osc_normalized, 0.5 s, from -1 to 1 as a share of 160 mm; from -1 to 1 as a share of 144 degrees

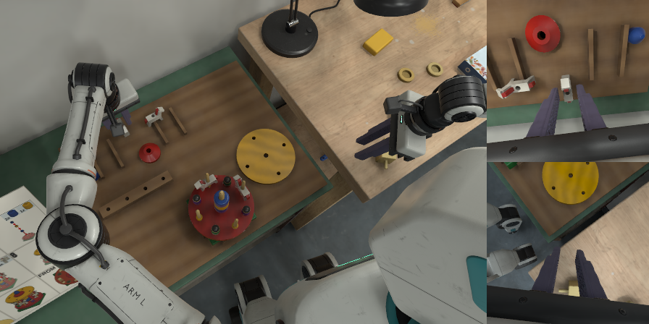R 368 -173 152, 13 23 -97, 87 -50 0, 28. L 640 367 55, 16 5 -99, -29 96 0, 32. Base. Camera 177 234 871, 31 -17 -94, -31 -95 7

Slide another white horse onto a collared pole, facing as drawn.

[0.000, 0.000, 0.000, 0.000, 0.000, 0.000, 0.56, 0.001, 0.003, -0.052, 0.000, 0.000, 0.000, 0.86, 0.000, 0.000, 0.000]
